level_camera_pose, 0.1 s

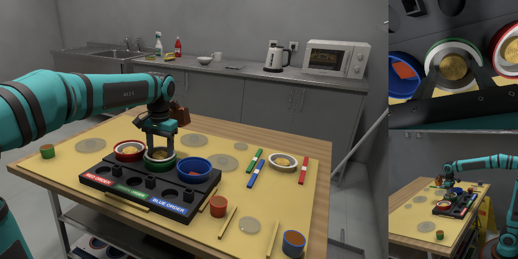R -104 432 769, 0 100 0, -89 0 45, 66. Camera 527, 1 41 91, 100 -2 0
R474608442500600500411500545066

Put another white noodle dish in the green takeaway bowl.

R474612442500600500411500545067
